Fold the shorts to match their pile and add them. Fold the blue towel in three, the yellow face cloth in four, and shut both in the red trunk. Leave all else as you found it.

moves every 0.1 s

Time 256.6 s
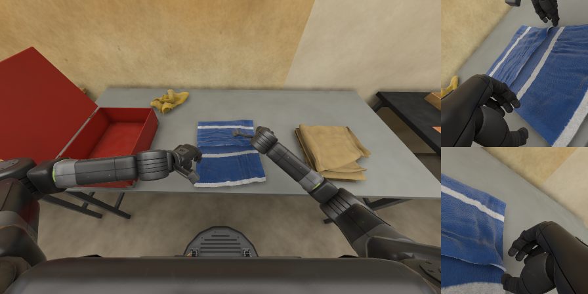C553 R545638361505599515531484594028t515525624i521568625m504569626r487569622l473570610e590612278 L475627322504600508460509409029t515474624i521430625m504429625r488430622l472428609e384578282 E500552

R505478472498486501500e529490488 L506513487501494500500t500494499i500503500r500502500l500501500
R503485469498484500500e530489485 L506513488501495499500t501484496i500509498m500505499
R501493467498484500500 L505512489501496500500t500499500i500501500m500501500
R499499467498484500500 L504511490501497500500t501491498i500505499m500504499
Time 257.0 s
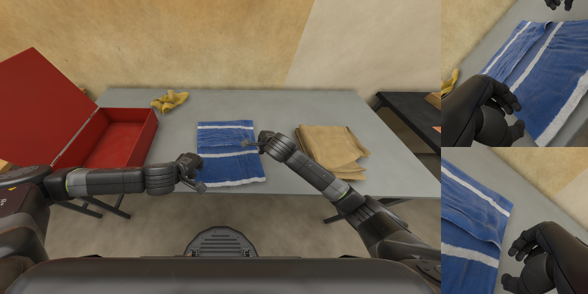C553 R545633348502599514510486599028t515525624i521568625m504569626r487569622l473570610e602608272 L477633318503599510466511406018t516467622i521435624m504432625r488431622l472429609e387585282 E500552

R498500467498483501500 L504510491500497500500t499510503i500496502m500499501
R498501467499483500500 L504509492500497500500i500497501
R498503466499484500500 L503509492500497500500
R497505466498484500500 L503508493500497500500
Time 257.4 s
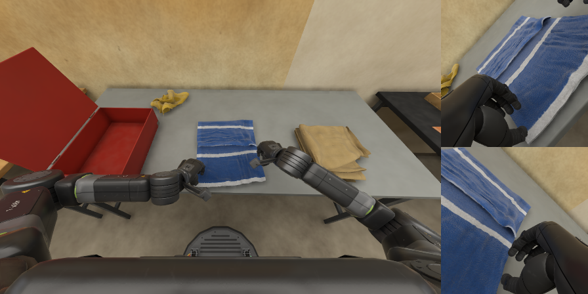C553 R544635334499599512486488598028t515525624i521568625m504569626r487569622l473570610e612604263 L478637314503599510470511405027t515474625i521432625m504432625r488431622l472429609e389589282 E500552

R495507466498484500500 L502508494500497500500
R494508468499485500500 L502506495500498500500
R495509471499487500500 L501505496500498500500
R495509477499489500500 L500503498500498500500
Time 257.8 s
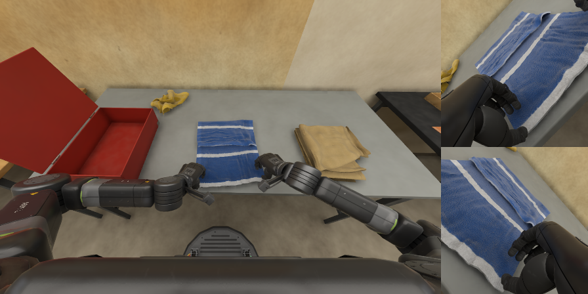C553 R542638322497599510468489594028t515525624i521568625m504569626r487569622l473570610e620599255 L479639313503599510473511404028t515474625i521432625m504432625r488431622l472429609e391593281 E500552

R496507483499492501500 L500502499
R497504491 L500501500500499500500
R499501497500499500500 L500500500
hold
hold
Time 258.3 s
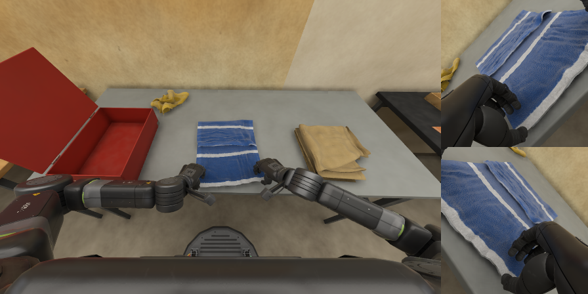C553 R541640318496599510461489591028t515525624i521568625m504569626r487569622l473570610e622598252 L479640312503599510475511404028t515474625i521432625m504432625r488431622l472429609e392594281 E500552

hold
hold
hold
R500500501e501497503
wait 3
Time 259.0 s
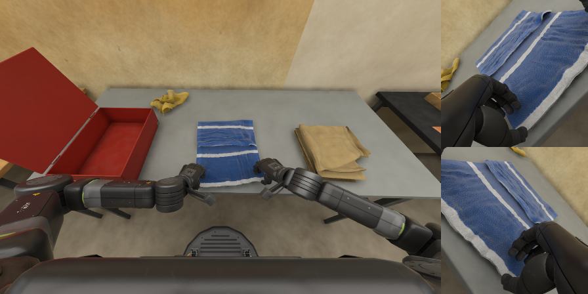C553 R541640318496599510461490591028t515525624i521568625m504569626r487569622l473570610e622597253 L479640312503599510475511404028t515474625i521432625m504432625r488431622l472429609e392594281 E500552

R499504500 L499504500e500499501
R499509500 L499509500
R500512500 L499512500
R500512500 L500512500
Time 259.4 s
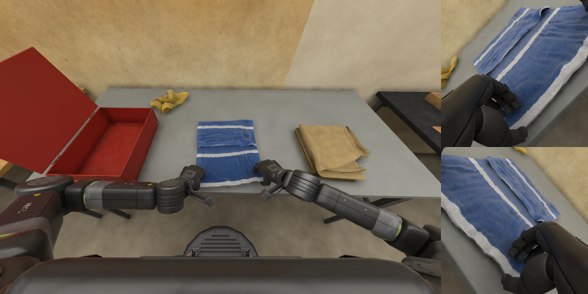C553 R541643318496599510461489591028t515525624i521568625m504569626r487569622l473570610e622598252 L479643312503599510475511404028t515474625i521432625m504432625r488431622l472429609e392594280 E500552

R499511500 L500511500
R499510500 L500510500
R500506500 L500507500
hold
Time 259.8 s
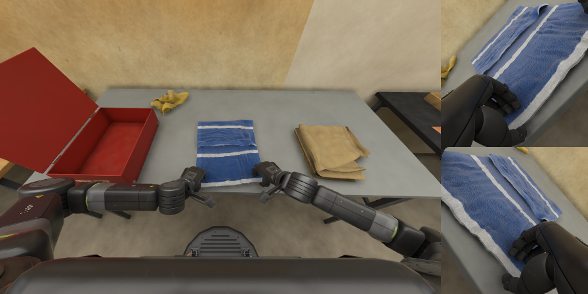C553 R541646318496599510461489591027t514526624i521568625m504569626r487569622l473570610e621599252 L479646313503599511475511404027t514473624i521432625m504432625r488431622l472429609e392595280 E500552

L499506501t502502500
hold
Rt501500501i500498500m500497500r500497500l500497500 Lt502498500i500503500m500503500r500503500l500503500
Rt501503501i500495500m500494500r500495500l500495500 L499505502501500500500i500505500m500505500r500506500l500505500
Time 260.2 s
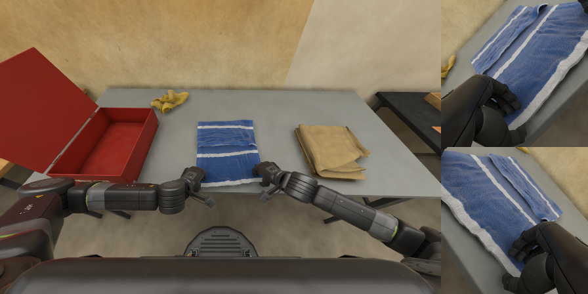C553 R541646318496599510461489591026t514526624i521567625m504567626r487567622l473569610e621599252 L479646313503599510475511404025t514473624i521433626m504433625r488433622l472430609e392595280 E500552

R500505502501500500500r500495500l500495500 L499505503502500500500i500505500m500505500l500505500
R500505503502500501500t501504500i500495500m500494500r500495500l500494500 Lt501497501i500506500m500505500r500506500l500505500
R500506504502500501500t501506500i500495500m500494500r500495500l500494500 L500506503502499500500t501496501i500506500m500505500r500506500l500505500
R500506504502500501500i500495500m500494500r500495500l500494500 L500506504502499500500i500506500m500506500r500506500l500505500
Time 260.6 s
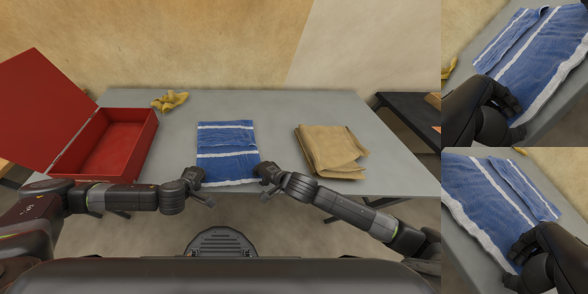C553 R541646319495599512460487591017t514529625i521561625m504560626r487561622l472561610e621599252 L480646314504599513475513404016t514471625i521440626m504439626r488441622l472437609e392595280 E500552

R500506503502500501500t501506500i500495500m500494500r500495500l500494500 L499506504502500500500t501495500i500506500m500506500r500506500l501505500
R500506503502500501500t501506500i500495500m500494500r500495500l500494500 L499506504503500500500t501494500i500506500m500506500r500506500l501505500
R500506503502501500500t500506500i500495500m500493499r500495500l500494499 Lt501494500i500507500m500506500r500506500l500505500
R500506503502501500500t500506500i500494500m500493499r500495500l500494499 L499506503502500499500t500494500i500507499m500506499r500506499l500505500
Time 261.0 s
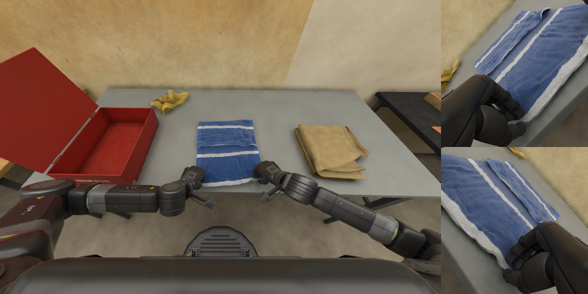C553 R540646320494599514461484591005t515534625i521555626m504553626r487554622l472554609e621600251 L480646314504599515475516405005t515466625i521447626m504445626r488448622l472443609e392596280 E500552

R499505503502500501500t500506500i500494500m500493499r500495500l500494500 L499506504502500499500t500494500i500507498m500507499r500506499l500505500
R500505503502500501500t500506499i500494499m500494499r500494500 L499506504502499500500t500494499m500507499l500505500
R500505503502500501500t500507499i500494498r500495500 L499506503502499500500t500493499m500506499l500505500
Rt500507500i500496499 L499506502t500493500l500504500
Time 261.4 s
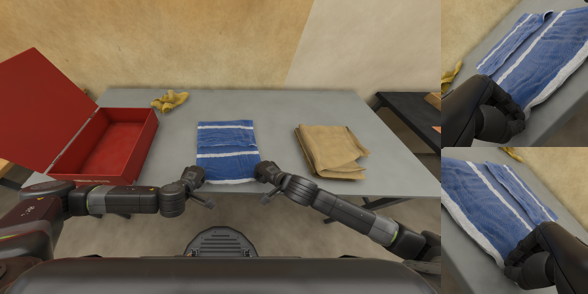C553 R540646320492598517460481590000t515539625i521548625m504548626r487548622l472549610e621600250 L480646315505598518475519405000t515463625i521452625m504450626r488453621l472449609e392596279 E500552

Lt501491497i499502499m500504498
Rt500508499 Lt503475489i498511495m501509495
Rt501511496i499495498m501496498 Lt505461479i497520491m502514493
Rt503526488i498486494m501492496 Lt506459476i498521489m502515492
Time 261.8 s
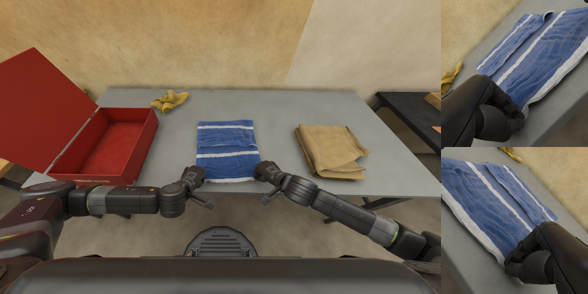C553 R540646320492598518461481590000t515542625i521549625m504548626r487547622l472549610e621600249 L480646315505598519475520405000t514459624i520453625m502450626r488453621l472451609e392597279 E500552

Rt505538478i497479490m501488494 Li499522488
Rt506541475i497477488m501487493 Lt507459476
Rt507537477m501488493
Lt506460476i497522488m502515492
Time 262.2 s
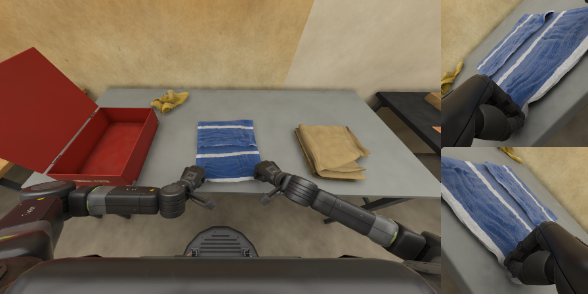C553 R540646321492598518461480590000t514547623i522549625m505547625r487547622l472549610e621600249 L480646315505598519475520405000t515458624i521452625m503450626r488453621l472451609e392597279 E500552

hold
hold
hold
R501499502498501499500 L499500502
R501494505497501499500 L499495504497500501500
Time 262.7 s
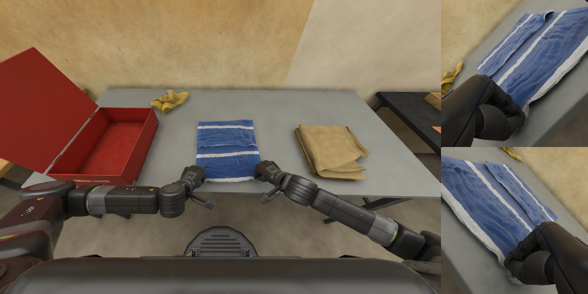C553 R540645321493598517461482590000t513548623i522549625m504547625r487547622l472549610e621600249 L480645315505598518475519405000t515457624i522452625m504449627r488453621l472451609e392596279 E500552

R500487508497500499500 L499488508496500501500e500489510
R499482510497500499500 L500483510496500501500t506462477e501486513
R499480511496500498500 L500481512496500501500
R499481512496500498500 L500482512496500501500
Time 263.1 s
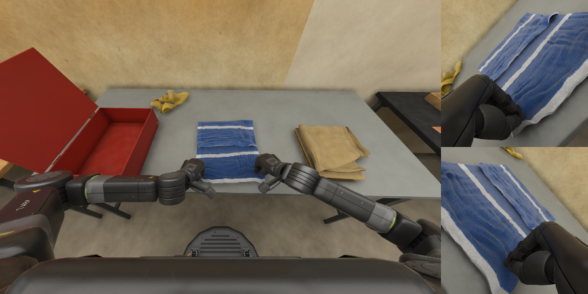C553 R540639324495599512461487591000t513548623i522549625m504547625r487547622l472549610e620599255 L479639319503599512475513404000t513454623i522452625m504451627r488453621l472451609e392592283 E500552

R498482513496500498500t502496501i499501500m500504500r500504500l500502500 L499482514496500501500
R498484514496500498500l500504500 L499483514496500501500
R499487512497500499500t501496501 L499487512497500501500
R500491509498500499500t503520491i498486494m501496497 L499491509498500500500
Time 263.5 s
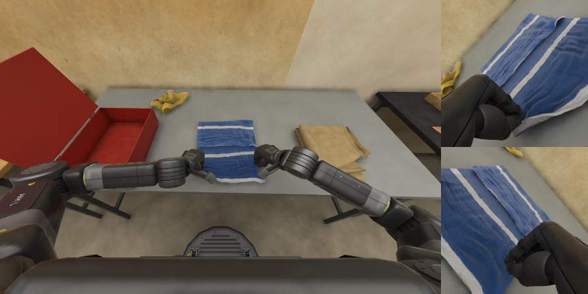C553 R539633329497600507460492592000t514545623i521553626m504549625r487551622l472552609e618598263 L479634323502600508475508404000t513454623i522452625m504451627r488453621l472451609e393588287 E500552

R500495505t503522490i498485493 L499495505499500500500
R499498502500500500500t502513494i500490496m500498499 L499498501
Rt501503498i501494498m499500500
R500500499t501498500i502496499m499501501
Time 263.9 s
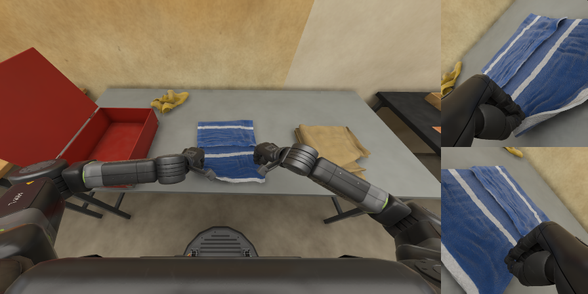C553 R539632330497600506460493592000t514547622i522553626m504550625r487551622l472553610e617598264 L479632325502600507475507403000t513454623i522452625m504451627r488453621l472451609e393587287 E500552

Rt500498500m499501501
R500499498t500499500i500498500 L500500499t507465479i496522488r500499501
R500499494500501500500t500492501i501505501m499508502r500507501l499507501 L500500496t505478488i498511494m500504495r499492502l498493501
R500500490499502500500t500478502i501517502m498521503r500515501l499517501 L500500492t503506500i500489501m499487499r499483502l498482502
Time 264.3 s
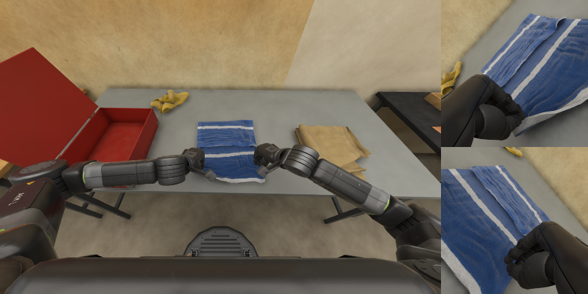C553 R540632328497600506461493592000t514541623i523555627m502555626r487555622l471557610e618598263 L479633324502600507475507403000t513454622i522450625m504449626r487449623l471447610e393587287 E500552

R500500485499503499500t500471501i500523500m499529502r500524500l499523500 L500500489499499500500t502526502i500476502m500475500r499475500l500475501
R499500482499503499500t500477500i499520500m501520499l501516500 L501500487t502531502i501475500m499471502r501480500l502476499
R499501483499503500500i499512498r500512499l501509499 L501500488499499500500i499481499m500483499r501490499
R500501486499503500500i499505499r500505499l502506499 L500501490499499501500t500510500i499491499m500494499r501492499e502501502
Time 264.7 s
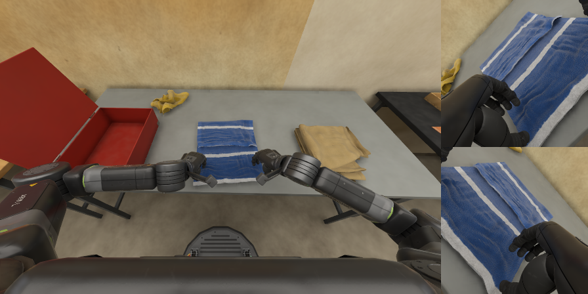C553 R540633322498600505465495594047t514515624i522578626m503578626r487577622l472577610e618599261 L479633319502600506476506403045t515483624i521424625m503422626r488427622l472421610e393588287 E500552

R500501489499504499500m501500499 L500501492499499501500r500495499e503500503
R499501491499503499500t501500500 L501502494499499500500
R499503495499503500500i500500499 L501503496499499500500
R499505498t501501500i499499499 L500505498499499500500
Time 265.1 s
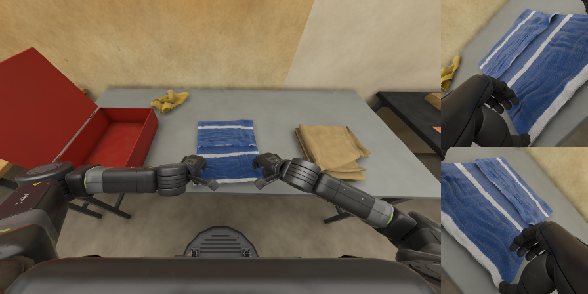C553 R540634319499600504470496595048t515515624i522578626m504578626r487578621l473580609e618600259 L480634317501600504478504403047t515484624i521422626m504422625r488422622l472420610e394589287 E500552

R500508499t500501501 L499507500
R500510500 L499510500
R500509500 L499510500
R500507500 L500508500
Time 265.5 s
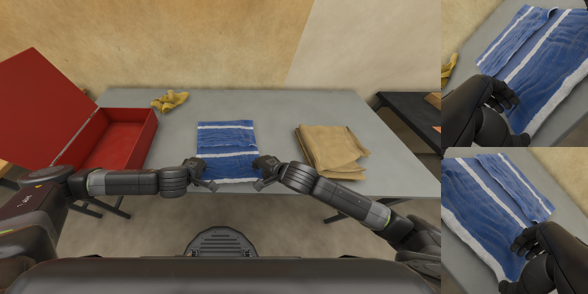C553 R540637319499600504470496595047t515516625i521578625m504578626r487578621l473580609e618601258 L480638317501600504478504403047t515484624i521422626m504422625r488422622l472420610e394591286 E500552

R499504500
L500501500
hold
hold
R500505500 L500505500
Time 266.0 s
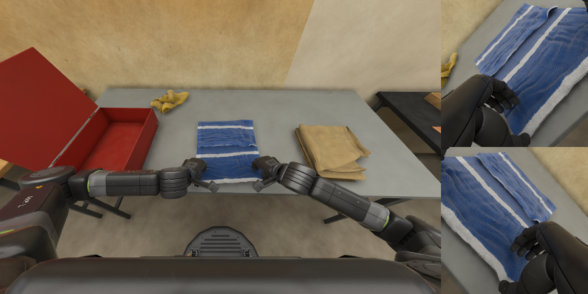C553 R539638319499600504470496595047t515516625i521578625m504578626r487578621l473580609e617601257 L480639317501600504478504403047t515484624i521422626m504422625r488422622l472420610e394591285 E500552

R500511500 L500511500
R500514500 L500514500
R500513500 L500513500
R500513499e500501498 L499513500
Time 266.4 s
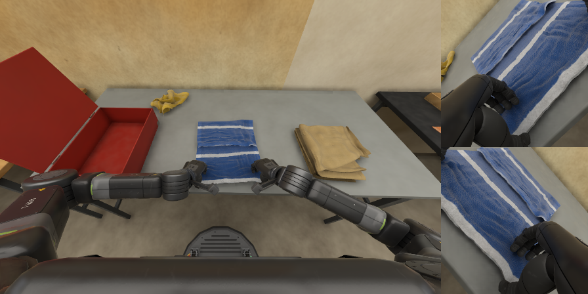C553 R540644319499600503470496595047t515516625i521578625m504578626r487578621l473580609e617603256 L480644317501600504478504403047t515484624i521422626m504422625r488422622l472420610e394593284 E500552

R499512500e499501498 L499512499
R500507500 L499508500
R500504500
Rt501501500 Lm501501500
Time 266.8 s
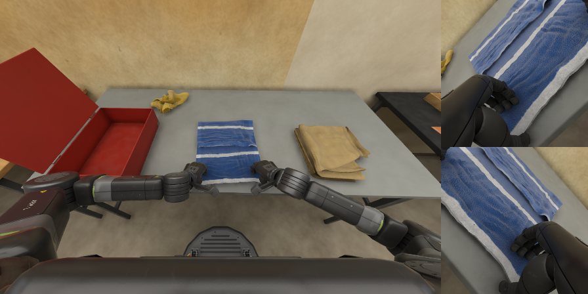C553 R540646319499600504470496595047t514515625i521578625m504578625r487578621l473580609e617603256 L480646317501600504478505403047t515484624i521422626m504422625r488422622l472420610e394594284 E500552

Ri501500500
Rt501503500i501498500m500497500r500497500l500498500 Lt500497500i500503500m500503500r500503500l500501500
R500504501t501505500i500495500m500495500r500495500l500496500 L500504501t500495500i500505500m500505500r500505500l500504500
R500504502r500495500 Li500505500m500505500r500505500
Ri500495500m500495500r500495500l500496500 L500504502i500505500m500505500r500505500l500504500
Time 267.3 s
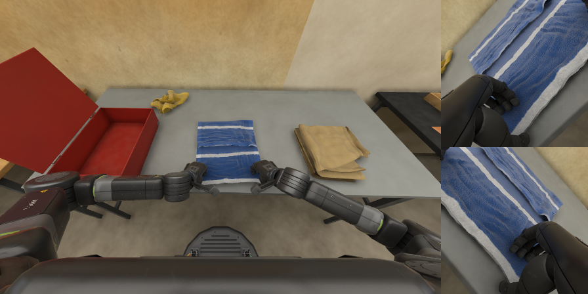C553 R539646319499600504470496595043t514516625i521574625m504574625r487574621l473577609e617603256 L480646317501600504478504403042t514483624i521426626m504426625r488426622l472423610e395594284 E500552

R499504503t501506500i500496500m500495500r500495500l500496500 L499504503t501495500i500506500m500505500r500505500l500504500
R499504503501500500500i500496500m500495500r500495500l500496500 L499504503m500505500r500505500l500504500
Rt500506500i500496500m500495500r500495500l500496500 L499504503501500500500t501495500i500506500m500505500r500505500l500504500
R500504502t500507499i500496500m500495500r500495500l500496500 Lt500494500i500506500m500505500r500505500l500505500
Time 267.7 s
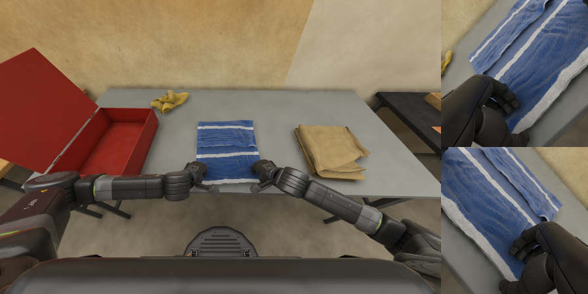C553 R539646320499600504470495595038t515517625i521570625m504570625r487569621l473573609e616603256 L480646318501600504478505403036t515481625i521430626m504430625r488431622l472427610e395594284 E500552

R500504503t500507500i500496500m500495500r500495500l500495500 L499504502i500506500m500505500r500505500l500505500
Rt501507500i500496500m500495500r500495500l500495500 L499504503t500494500i500506500m500505500r500505500l501506500
R500504503501501500500i500496500m500495500r500495500l500495500 L499504504t500493500i500506500m500505500r500505500l501506500
R500504503t501508499i500495500m500495500r500495500l500495500 Lt500493500i500507500m500505500r500505500l500506500
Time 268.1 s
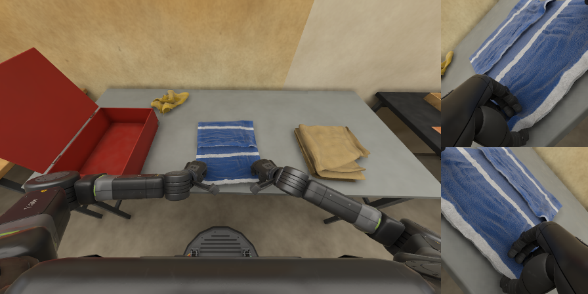C553 R539646321498600505470495595028t515521625i521565625m504564625r487561622l473566609e616604257 L480646319502600505478505403025t515478625i521438626m504437625r488438622l473435610e395594284 E500552

R500504503t500508499i500495500m500495500r500495500l500495500 L499504502501500500500t500493500i500507500m500505500r500505500l500506500
R500504503t500508500i500495500m500495500r500495500l500495500 L499504502t500492499i500507499m500505500r500505500l500506500
Rt500506500i500495500m500495500r500495500l500495500 L499505502t500492499i500508499m500505500r500506500l500506500
R500503502500500500500t500506500i500495500m500495500r500495500l500494500 L499505503500499501500t500491499i500508499m500506500r500506500l500506500
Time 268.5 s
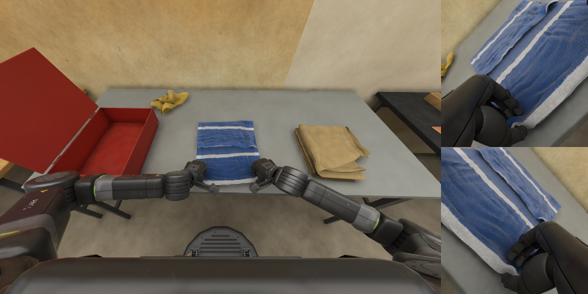C553 R539646322498600506470494595016t515527625i521559625m504558625r487555622l472560609e616604257 L480646320502600507478507403014t515472625i521444626m504442626r488445622l472442610e395594284 E500552

Rt500507500i500495500m500495500r500495500l500494500 L499504502i500507499m500506500r500506500l500506500
R500504502501500500500t500507500i500494500m500495500r500495500l500494500 L499504502t500493500i500507498m500506500r500506500l500506499
R500503502t500507500i500494500m500495500r500495500l500494500 L499504501500500500500t500493500m500506500l500505499
Rt500508499i500494499m500495500l500495500 Lt500496499m500506499
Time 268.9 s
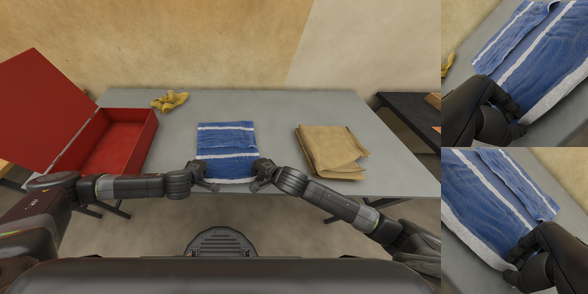C553 R538646322498600507470493595005t515533625i521553626m504553626r487549622l472552610e616604257 L481646320502600507478508403005t515469626i522450625m504448626r488452622l472450609e395594284 E500552

Rt500509499i500493498m500494499 Lt501487496i499504498m500503498
Rt500506498i500496499m501498499 Lt503471490i498513495m501507496
Rt502522493i498489496m501494497 Lt505458480i497520490m501511494
Rt504536483i497480491m501490495 Lt506455476i497523488m501513493
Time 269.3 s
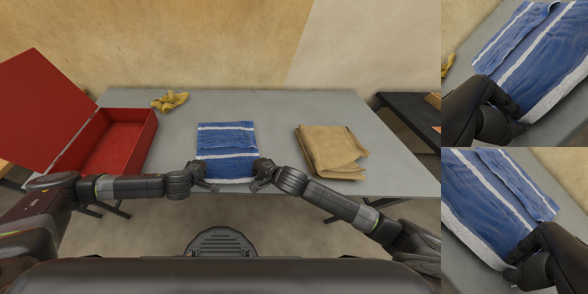C553 R538646322498600507470493595001t515534625i521551626m504551626r487547622l472549610e616604257 L481646320502600507478508403001t515466625i521451625m504449625r488453622l472451609e395595284 E500552

Rt506545475i497475487m501488493 Lt506455476
Li497523488
hold
Rm503489494
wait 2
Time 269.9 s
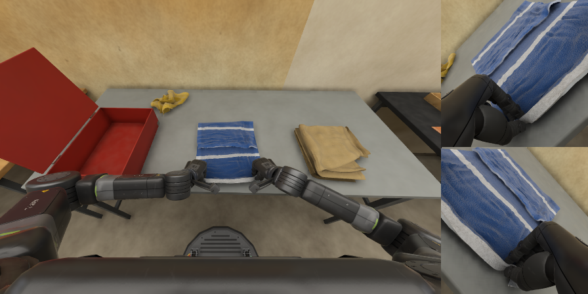C553 R538646322498600507470492595000t515537625i521551626m502550625r487547622l472549610e616604257 L481646320502600507478508403000t515465625i521451625m506449625r488453622l472451609e395595284 E500552

hold
R501497502 L499497502e500495504
R500490504 L499490504
R500482508499500500500 L499482508499500501500
R499477510498500500500 L499477511
